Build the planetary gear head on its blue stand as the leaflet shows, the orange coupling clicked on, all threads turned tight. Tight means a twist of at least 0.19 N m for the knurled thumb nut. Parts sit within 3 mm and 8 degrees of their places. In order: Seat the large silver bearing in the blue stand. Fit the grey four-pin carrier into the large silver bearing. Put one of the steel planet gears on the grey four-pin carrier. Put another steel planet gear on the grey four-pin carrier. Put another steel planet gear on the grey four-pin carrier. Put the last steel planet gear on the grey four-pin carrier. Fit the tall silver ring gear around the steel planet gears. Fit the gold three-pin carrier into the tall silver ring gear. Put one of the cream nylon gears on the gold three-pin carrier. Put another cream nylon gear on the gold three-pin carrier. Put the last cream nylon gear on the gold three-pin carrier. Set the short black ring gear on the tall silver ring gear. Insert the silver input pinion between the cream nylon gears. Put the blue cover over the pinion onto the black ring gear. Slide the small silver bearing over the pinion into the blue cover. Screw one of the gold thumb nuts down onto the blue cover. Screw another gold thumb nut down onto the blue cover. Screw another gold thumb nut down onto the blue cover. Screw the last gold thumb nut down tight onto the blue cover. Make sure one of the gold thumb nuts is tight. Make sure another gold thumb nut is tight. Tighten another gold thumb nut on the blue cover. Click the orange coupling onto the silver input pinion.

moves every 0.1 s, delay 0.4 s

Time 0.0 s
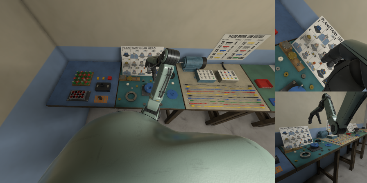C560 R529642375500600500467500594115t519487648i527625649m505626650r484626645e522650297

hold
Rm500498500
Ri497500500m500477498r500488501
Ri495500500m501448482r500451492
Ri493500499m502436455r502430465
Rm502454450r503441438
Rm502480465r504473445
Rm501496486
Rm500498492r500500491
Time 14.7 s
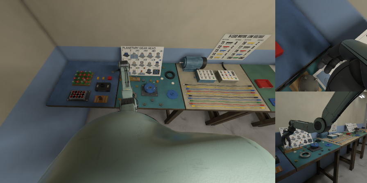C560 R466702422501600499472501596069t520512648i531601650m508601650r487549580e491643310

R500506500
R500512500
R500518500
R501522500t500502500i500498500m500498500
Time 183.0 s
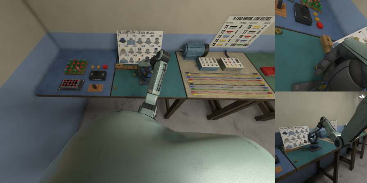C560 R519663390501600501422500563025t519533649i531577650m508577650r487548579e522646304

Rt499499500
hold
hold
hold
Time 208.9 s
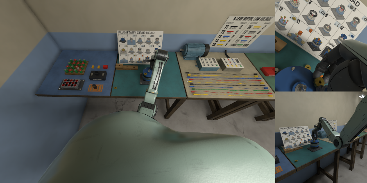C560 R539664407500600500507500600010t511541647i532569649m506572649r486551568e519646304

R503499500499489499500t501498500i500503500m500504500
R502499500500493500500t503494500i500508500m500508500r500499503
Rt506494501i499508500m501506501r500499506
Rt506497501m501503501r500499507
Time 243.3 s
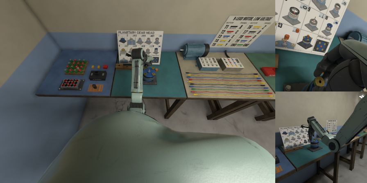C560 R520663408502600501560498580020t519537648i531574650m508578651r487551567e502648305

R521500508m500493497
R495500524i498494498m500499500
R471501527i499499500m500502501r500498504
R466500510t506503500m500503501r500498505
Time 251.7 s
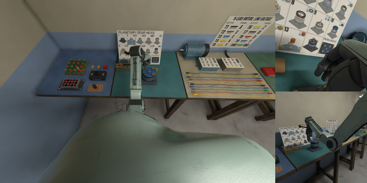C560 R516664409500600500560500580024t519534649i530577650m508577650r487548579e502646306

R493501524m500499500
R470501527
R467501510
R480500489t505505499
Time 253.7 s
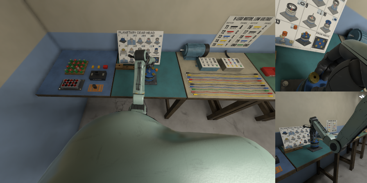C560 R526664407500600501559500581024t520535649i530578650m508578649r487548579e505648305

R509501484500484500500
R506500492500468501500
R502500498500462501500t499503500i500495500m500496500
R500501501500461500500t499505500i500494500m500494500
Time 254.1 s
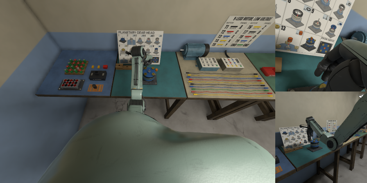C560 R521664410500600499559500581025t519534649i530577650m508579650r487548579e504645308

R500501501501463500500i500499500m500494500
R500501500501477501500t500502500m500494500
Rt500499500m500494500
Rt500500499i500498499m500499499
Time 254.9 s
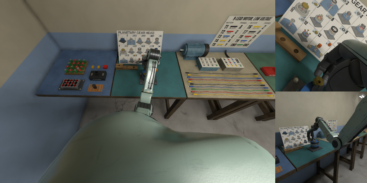C560 R522664408500600500489500599016t519537649i531575650m508569650r487548579e513647304

R499501501500529500500t503533485r500500497
R498500501500535500500t503533485r500500497
R498500501500536500500r500500497
R498500502500536499500r500501497
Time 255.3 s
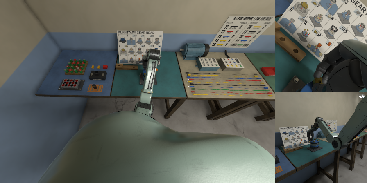C560 R522664408500600500494500600006t521543648i530570649m508568649r487548576e513647304

R498500502500536499500
R498500502500536499500t506534485r500501497
R498500503500534499500t507534485i497483494m498486493r500501497
R498500503500521499500
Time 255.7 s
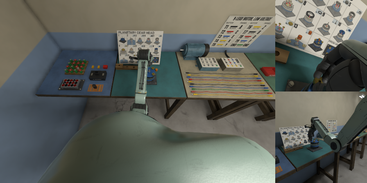C560 R522664408500600500550500586006t519543648i530569649m509568649r487549572e505648304

Rt507526490i497487495m500490495
R500500504500499500500t504507498i498496498m502499499r500500502
R501501505500496500500t502496501i499500499m502505501r500499503
R500502506500492500500t502494501i498499499m501509502r500499504
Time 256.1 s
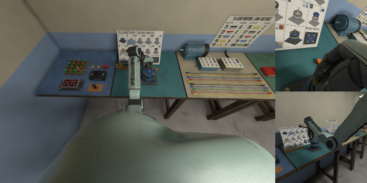C560 R522664408500600500582500557003t514545647i531569649m507565648r487550569e500645309

R499501504501489501500t502496501r500499502
R498500503501489501500i499500500m501510504
R498500503500489500500t501496500i500502499m501512504
Rt502493500i500507499m501518505r500500503
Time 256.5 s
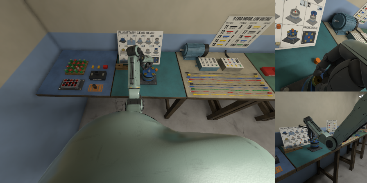C560 R522664407501600499580500560004t515543647i531573650m507560645r487549571e500645309

R499500504501497500500t502493501i500509500m501523506r500499505
Rt502495501i499508500m501522505r500499506
Rt502497501i500502501m500505501r500500504
R500500499i500497500m500498500r500500503
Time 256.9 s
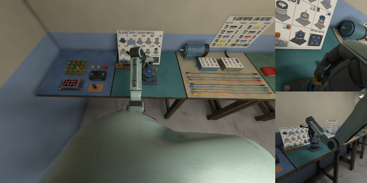C560 R522664407500600499571500570011t516539648i531575650m507564645r487549572e502646307

Rm500494499
Rr500500501
R500500500500490500500i500499500
R500500500499474500500m500499500
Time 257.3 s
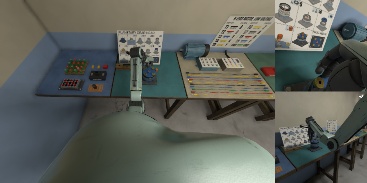C560 R522664408500600500570500571032t519533649i531583650m508585651r487548578e502646307

R501500500500464500500
R501500500500462501500i500501500
R500501500500461501500t500504500i500497500m500497500
R500501500501461501500t500505500i500496500m500495500
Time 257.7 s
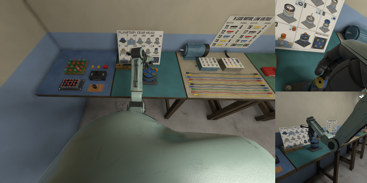C560 R522664407500600499556500583028t520532649i531580650m508580650r487548580e504647305

R501501500501472501500t500505500m500495500
R501501500500488501500t500505500i500496500m500495500
R500501500500497500500t500505500i500496500m500495500
Rt500505500i500496500m500495500
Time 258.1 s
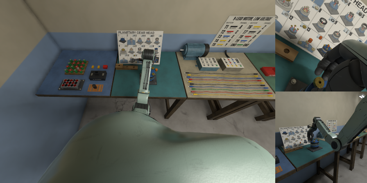C560 R522664408501600500500500600023t520535649i531577650m508577650r487548580e512648304

R499501500t499500500i500495500m500501500
Ri500495500
R499502500500509501500i499495500
R500502500500524500500i499494500
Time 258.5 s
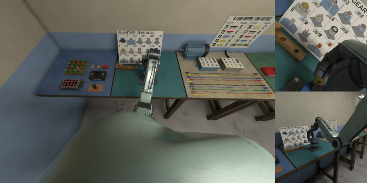C560 R522664408501600500489500599015t520539649i531574650m508573650r487548580e513647304

R500501500500534500500t501510497i499496498m500495498r500500499
R499501501500536499500t503524492i498490495m499488495r500500497
R500501501500536499500t505536485i497485493m499482492r500500496
R501500501500536499500t506535484i496484493m499483492
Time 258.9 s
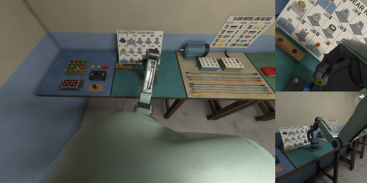C560 R522664408500600500506500600015t519538649i531569651m508575650r487548580e511648304

R501500502500536499500i496487495r500500497
R501500502500536499500t506533485r500500497
R502500501500526499500r500500497
R503500501500512499500t506531487i498488495r500500497
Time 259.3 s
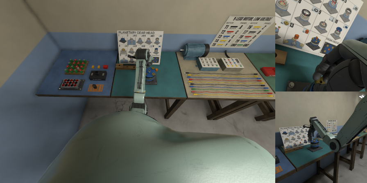C560 R522664408499600500557501582003t518545647i531563648m508572649r487548576e504648305

R504500500499502500500t500514495i500497499m500491497r500500499
R504500499499497500500t495497501i501505502m500499500r500500502
R504500498500494500500t494497500i501507502m500500499r500500503
R504501497500491500500t495497500
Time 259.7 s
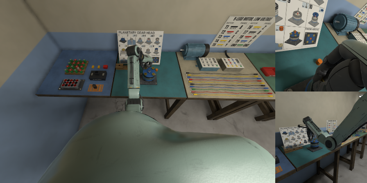C560 R521664408500600501583499556000t522548647i529559647m507574650r487548573e500644309

R505501497499489500500i500507501m500500499
R505500497499488500500t498499500i500507502m500501500
R506500497500491500500t497495499i501513502m500504499r500500501
Rt498491499i501519502m501507499r500500503
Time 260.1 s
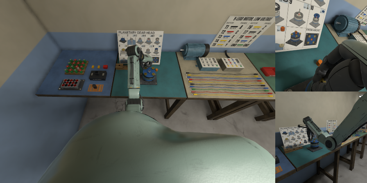C560 R521664408500600500580499560004t520544648i529559647m507575650r487548574e500644309

Rt499491500i500518501r500500504
Rt500493501m501503501
Rt501498501i500501501m500499501r500500502
Rt501501500i500495500m500497500
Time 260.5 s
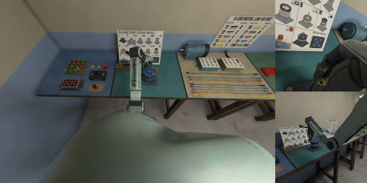C560 R522664408501600500570499571021t518536648i531574649m508580649r487548576e502646306

R498500501m500497500
R498500501t501504499i500499499m500498499
Rt502512498i500496499m500495498r500500498
R500500500t500499500i501500500m500499500r500500501
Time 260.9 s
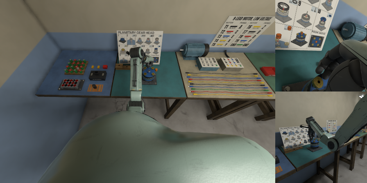C560 R522664407500600500570500571033t518530649i530584650m508582650r487548579e502646306

Rt500501500i500499500m500499500r500500501
Rt500495501i500501501m500502501
hold
R500500500500496500500
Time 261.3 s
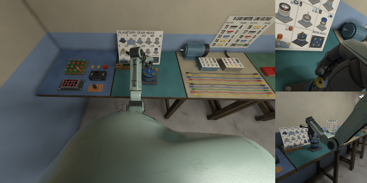C560 R522664408500600500570500571022t520537647i530578649m508578649r487548578e502646307

R500500500499482500500
R500500500499468500500
R501500499500462501500
R501500499501462501500t500502500i500498500m500498500
R501500500501462501500t499504500i500495500m500496500
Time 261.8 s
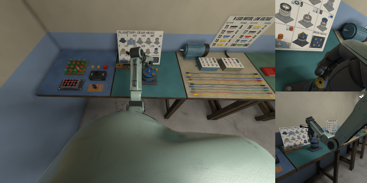C560 R522664408500600500566500576027t520533648i531579650m508579650r487548580e503647306

R501501500500465501500t499504500i500495500m500496500
R501501500500479501500t500504500i500494500m500496500
R501500500501493501500t500503500i500494500m500495500
Rt500503500i500494500
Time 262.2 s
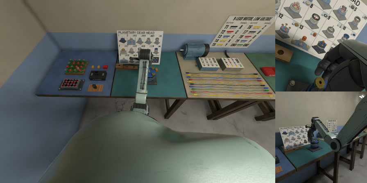C560 R521664408501600499522500597027t520533648i531579650m508579650r487548580e508648303

R499501500500500500500t500499500i500499499m500495500
Rt500508498i499495498m500496498r500500499
R500501500500504500500t502522493i498489496m499490495r500500497
R500501500500517500500t503532488i497484495m499486493r500500496
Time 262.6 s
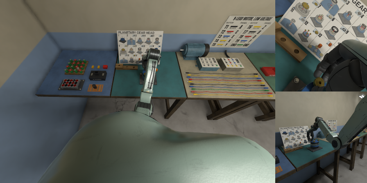C560 R522664408500600500489500599016t520537648i531571650m508573650r487548580e513647304

R499501501500530500500t503530488i497486495m499486494
R499500501500535500500t504531486i497486494m499485493r500500496
R500500501500536499500t507533485m499483492
R501500501500536499500m499482491r500500497
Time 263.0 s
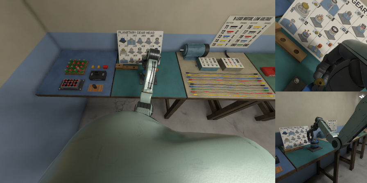C560 R522664408500600500495500600007t520542648i530566649m508570649r487548578e512648303

R501500502500536499500t508532486i498488495m500481491r500501497
R501500502500536500500
R501500502500532500500t505532486r500501497
R502500501499519500500
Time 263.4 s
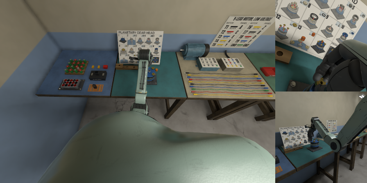C560 R521664408500600500540500592004t516544647i529562648m507572650r487548574e507648304

Rt500521492i499498499m498483493
R503502498499498500500t497503499i501502501m499494498r500500501
R503503498499495500500t497496501i501504502m499499499
R503503497499492500500m500499499
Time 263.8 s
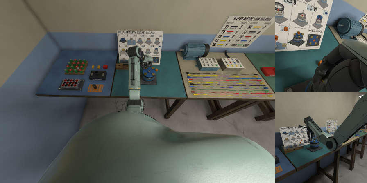C560 R521664409500600501582499557000t524548646i529554645m510574651r487550570e500644310

R503504497499489500500t496498500i501504501m500499498
R503504496499488500500t496499500i501504501m500499499
R504503496500489500500t496497499i501507501m500501498
Rt495493500i502516503m499504499r500499503
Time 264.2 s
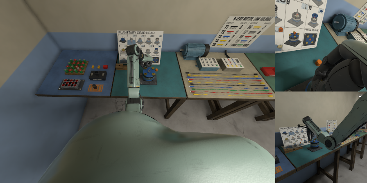C560 R521663409500600500581500559001t525546647i529556645m510576652r487550570e500644310

R504503498499498500500t495489500i502522503m499505498r500499506
Rt497490501i503527504m498504498r500499507
Rt499496501i500523503m499501499r500500505
Rt501500501i499505502m500498501r500500503
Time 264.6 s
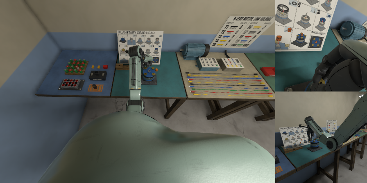C560 R521663408500600501572499570008t523541647i530558645m510578651r487550570e502646307

Rt501502501i498495501m500497501r500500502
Ri499492500
R499499499
Ri500498500
